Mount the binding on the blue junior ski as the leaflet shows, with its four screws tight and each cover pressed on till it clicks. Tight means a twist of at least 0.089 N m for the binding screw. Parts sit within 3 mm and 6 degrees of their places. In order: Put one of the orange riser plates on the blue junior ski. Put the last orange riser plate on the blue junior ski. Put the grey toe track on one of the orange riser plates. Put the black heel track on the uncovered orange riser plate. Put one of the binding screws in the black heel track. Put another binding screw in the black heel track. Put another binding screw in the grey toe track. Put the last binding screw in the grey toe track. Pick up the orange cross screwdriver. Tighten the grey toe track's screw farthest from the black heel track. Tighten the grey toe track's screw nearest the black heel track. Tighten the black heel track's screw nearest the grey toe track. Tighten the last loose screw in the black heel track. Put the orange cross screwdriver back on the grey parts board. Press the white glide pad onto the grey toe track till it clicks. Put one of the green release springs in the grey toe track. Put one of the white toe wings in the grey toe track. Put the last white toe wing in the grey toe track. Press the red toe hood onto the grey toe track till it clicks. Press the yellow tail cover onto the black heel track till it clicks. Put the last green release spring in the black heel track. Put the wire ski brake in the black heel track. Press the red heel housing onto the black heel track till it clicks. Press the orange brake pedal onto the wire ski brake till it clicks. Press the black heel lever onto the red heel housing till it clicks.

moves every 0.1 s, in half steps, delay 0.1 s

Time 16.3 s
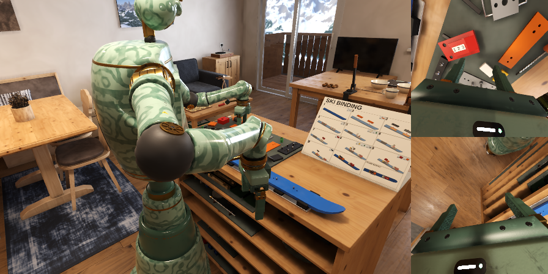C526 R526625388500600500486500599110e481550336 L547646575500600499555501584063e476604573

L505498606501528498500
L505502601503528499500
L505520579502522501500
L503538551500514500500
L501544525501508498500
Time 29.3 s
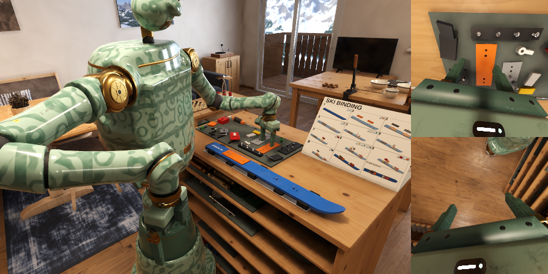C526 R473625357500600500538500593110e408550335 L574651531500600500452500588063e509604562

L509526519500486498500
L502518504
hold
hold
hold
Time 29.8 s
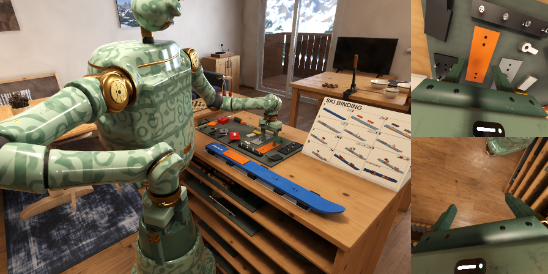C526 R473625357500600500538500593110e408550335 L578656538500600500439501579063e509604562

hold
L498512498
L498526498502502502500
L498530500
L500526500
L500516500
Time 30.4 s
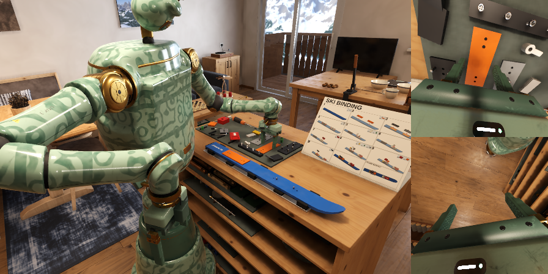C526 R474625357500600500538500593110e408550335 L577660538499600501440499580063e509605560

L500504500500500498460
L500498500500500498460
L500498500500500500460
L500500500500500500490
L500496500500500500490
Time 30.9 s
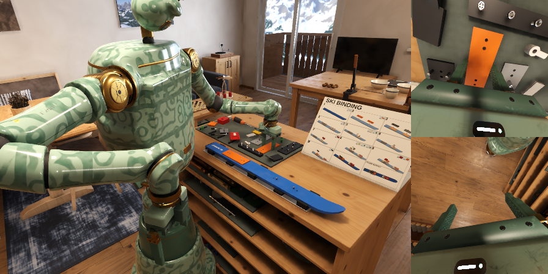C526 R474625357500600500538500593110e408550335 L577662538500600501440499580051e508606560

L498482500500500500490
L500464500
L500446496500502500500
L501436486500508502500
L505452452500526502500e525494486
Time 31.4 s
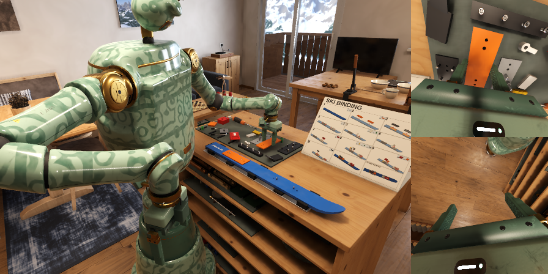C526 R474625357500600500538500593110e408550335 L577653537501600501441500580051e509604562

L508476415498544502500e531508460
L509492397500554500500e534512446
L509498393500556500500e534510440
L509500393498556500500e534508434
L507500393498558500500e532506432
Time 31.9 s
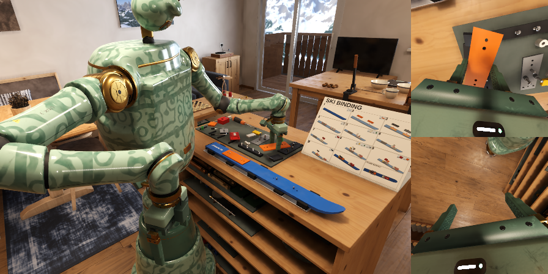C526 R474625357500600500538500593110e408550335 L580649513500600501481499598051e518605552

L507500393498558500500e531504428
L509500393498556500500
L509500393498556498500
L509498395500556498500
L509498395500556500500
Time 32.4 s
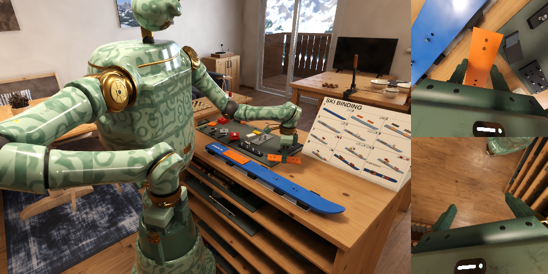C526 R474625357500600500538500593110e408550335 L582649484500600501535500594051e526605531

L507500395498556500500
L507500399498554498500
L508500407498550498500
L506506433498534500500
L502512464498520500500
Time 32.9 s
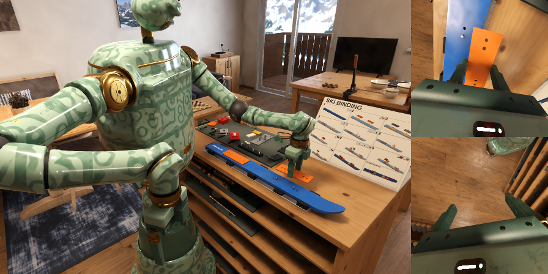C526 R474625357500600500538500593110e408550335 L584649457499600501575500566051e533598510

L501510486
hold
hold
hold
L486502499
L474502496
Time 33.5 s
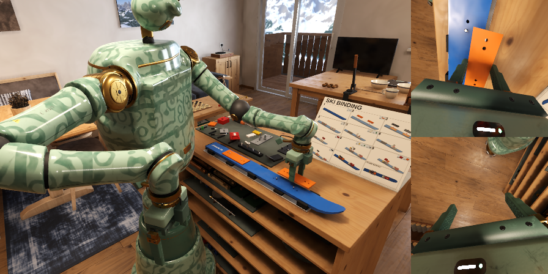C526 R474625357500600500538500593110e408550335 L585651454500600500579500561051e534596505

L464504494
L459504493500502500500
L461504493
L470502494
L484502497
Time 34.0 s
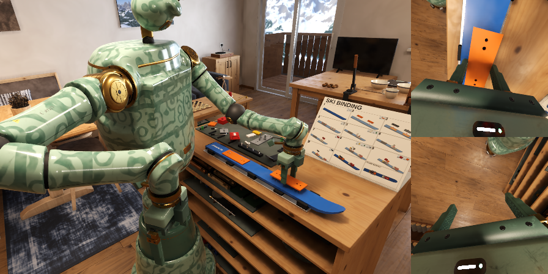C526 R473625357500600500538500593110e408550335 L576652452500600500580500561051e529602508

hold
hold
hold
hold
L500502500
L500508500
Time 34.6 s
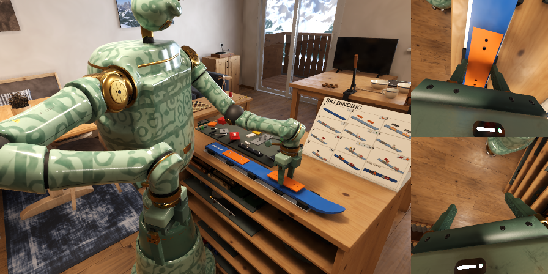C526 R474625357500600500538500593110e408550335 L574653451500600500579500561051e529602508

L500510500
L498510500
L498510502
L500510502
L500508500
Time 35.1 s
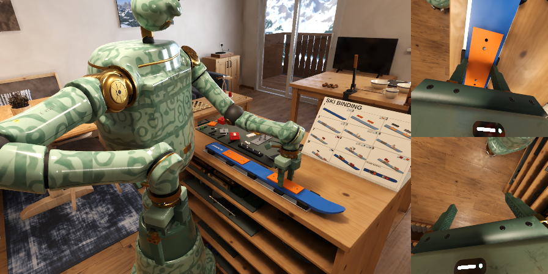C526 R474625357500600500538500593110e408550335 L573656452500600500579500561051e528603508

L500508500
hold
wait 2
L498504500
L500500500500500500510
L500500500500500500509
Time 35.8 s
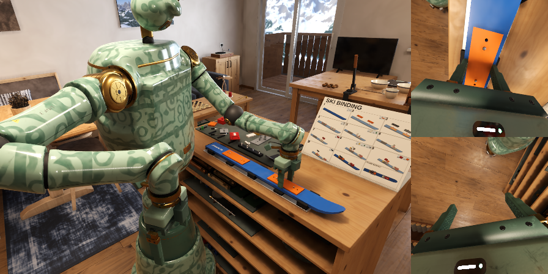C526 R473625357500600500538500593110e408550335 L574656451501600500579499561051e528603508

hold
L500494500
L498486502
L498474504500498500500
L499466514500494500500
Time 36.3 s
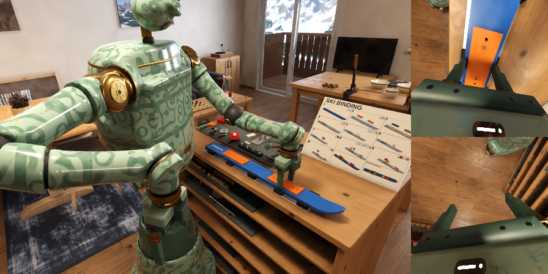C526 R474625357500600500538500593110e408550335 L574655451501600500579499561060e528603508

L501470544500482500500
L501482578500466502500
L501494600500458502500
L499500608500454500505
L499502610500452500500
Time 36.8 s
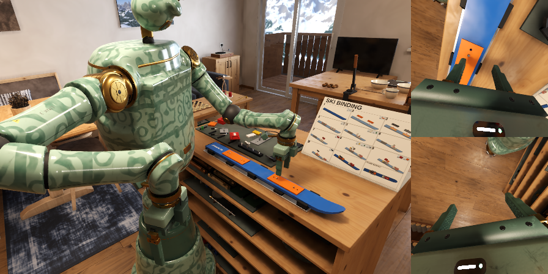C526 R474625357500600500538500593110e408550335 L574649466501600500564500577060e526606520

L499502610500452502500
L499502610500452502500e473504576
L499502610502454502500e471502572
L499502610502454502500e471496572
L501502610500454500500e471490570
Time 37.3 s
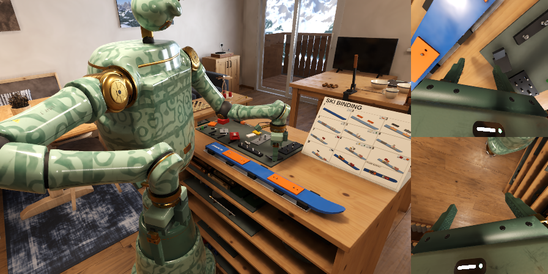C526 R474625357500600500538500593110e408550335 L574649496500600500524500597065e519608542

L501502608500452500500e468486566
L499502608502452500500e470484562
L499502608502454500500e470484558
L499500608500454500500e469484552
L501500608500454502500e471482546
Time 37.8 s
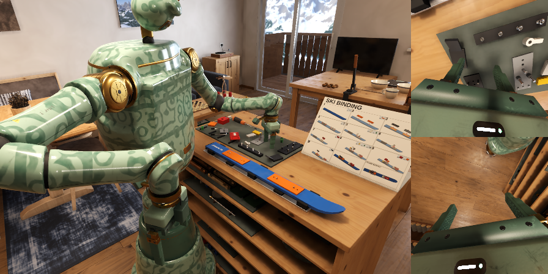C526 R473625357500600500538500593110e408550335 L574650526501600500480500598065e510604560

L501502608500454502500e475482540
L501502604502456500500e476484536
L498500596502460500500e480486529
L499500574502468500500
L499500550502478500500
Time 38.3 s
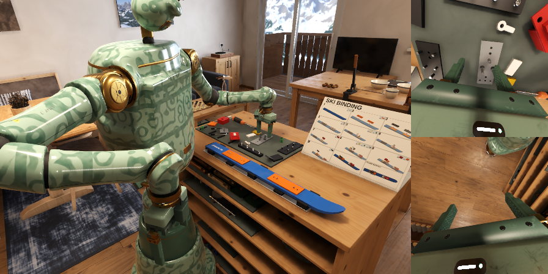C526 R474625358500600500538500593110e408550335 L574650554500600499441500581065e504600571

L500500526
L501500508500498500500
hold
hold
hold
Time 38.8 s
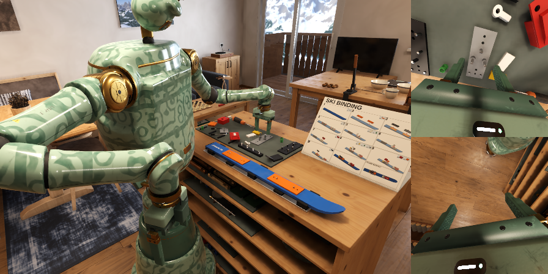C526 R474625357500600500538500593110e408550335 L574651561500600500434500575065e503599573

hold
hold
L500498498
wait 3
L500510500
L500522502
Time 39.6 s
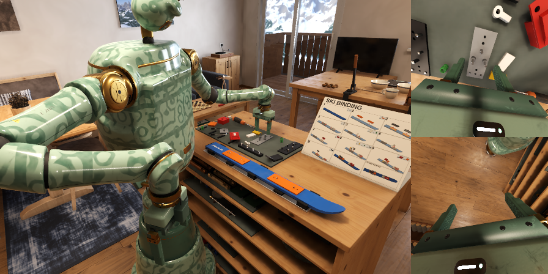C526 R474625357500600500538500593110e408550335 L574651561500600500434500575065e503599572

L500528502
L500528500
L500528500
L500528500
L498526500
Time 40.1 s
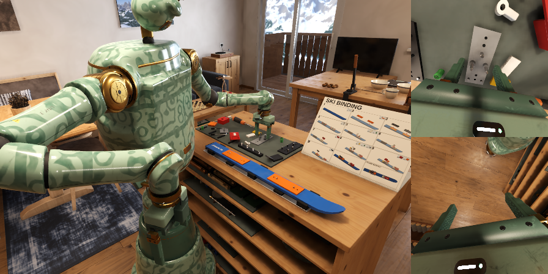C526 R474625357500600500538500593110e408550335 L574658561500600500434500575065e503601570

L500522500
L500514500
L500504500502500498460
L498500500502500500460
L498498500500500500460
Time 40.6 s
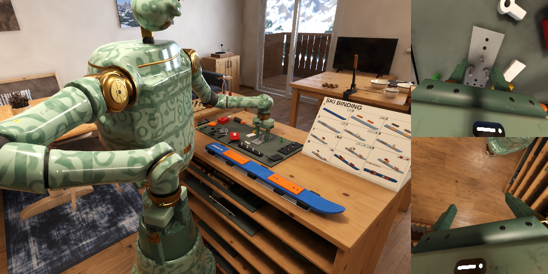C526 R474625357500600500538500593110e408550335 L574662561500600500434500575053e502603568

L500498500500500500490
L500496500500500500490
L500482500500500500490
L500462498500502500500
L499444492500510500500e501486514
L497438484500522500500e505484516
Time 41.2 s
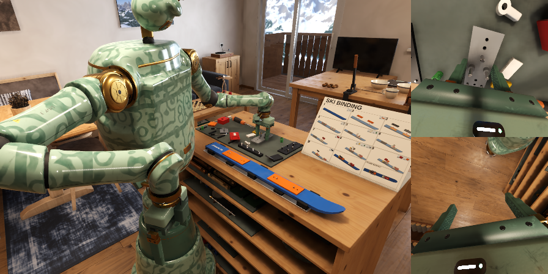C526 R474625357500600500538500593110e408550335 L574658561500600500434500575053e502601570

L495458462500548502500e507490508
L494484440500572502500e510500495
L493498430498584500500e509508487
L493500428498586500500e511510483
L491498428500586500500e513508481
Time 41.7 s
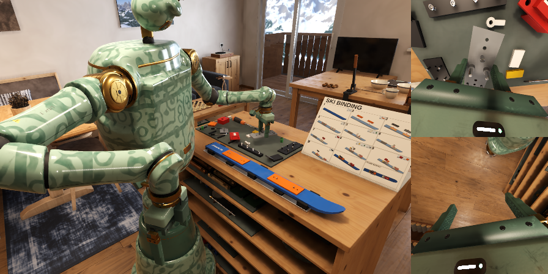C526 R474625357500600500538500593110e408550335 L573650549500600501479499598053e504600570

L491498430500586500500e515508479
L491500430498586502500e517510477
L493500428498586502500e518510475
L493500430500586500500e518510473
L493498430500584500500e518512471
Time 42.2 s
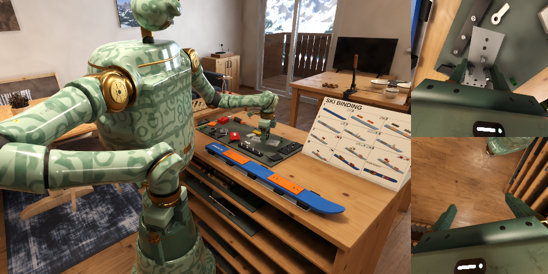C526 R473625357500600500538500593110e408550335 L571650530500600500558500582053e508603564

L491498430498584500500e518512469
L491500430498586500500e518510467
L493500430498586500500e520510465
L493500430498586500500e519510461
L493500430500586500500e519508459
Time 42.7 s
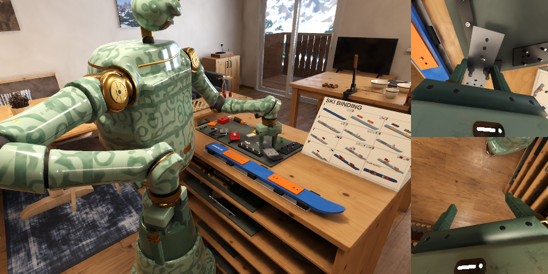C526 R473625357500600500538500593110e408550335 L569650511500600500599500514053e513606555

L491500430500586500500e519508457
L491500430498584500500e519508457
L493500430498584500500e517506457
L493500430500586500500e517504453
L493500430500586500500
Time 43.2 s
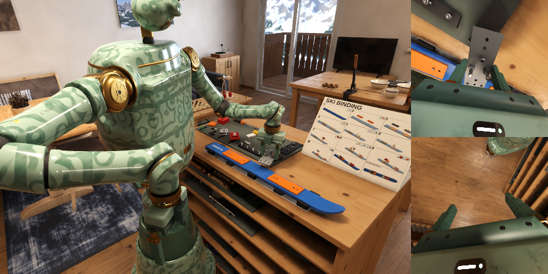C526 R474625357500600500538500593110e408550335 L567650491500600500578500437053e519608543

L491500430498586500500
L491502430498586500500
L493502430498586500500
L493500430498586500500e511498447
L491500430498586500500
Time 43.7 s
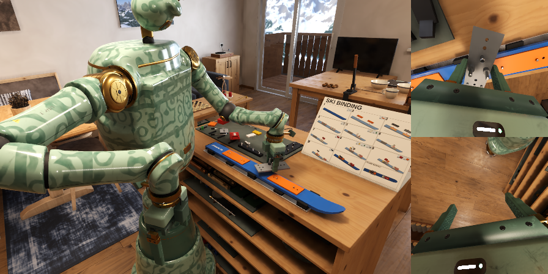C526 R474625357500600500538500593110e408550335 L565651472500600501507501400053e524607530

L491500430498584500500
L494500434498582500500
L494500438498576500500
L495500452498560498500
L496498468498540498500
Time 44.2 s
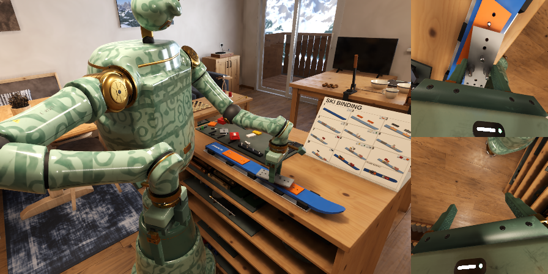C526 R474625357500600500538500593110e408550335 L564651454500600501435500424053e528604515

L497498486498520500500
hold
hold
L500498500500500500500
L502498500
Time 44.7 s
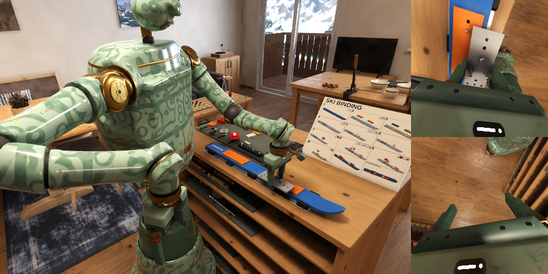C526 R474625357500600500538500593110e408550335 L563651449500600500421500438053e528603513

L512500503
L524502506
L535502508
L539502507
L533502508
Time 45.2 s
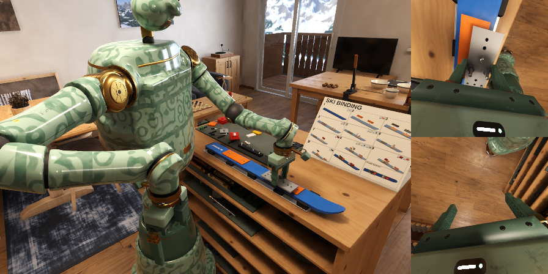C526 R474625357500600500538500593110e408550335 L568652450500600500421500438053e530602512

L526500506
L514500505
hold
hold
hold
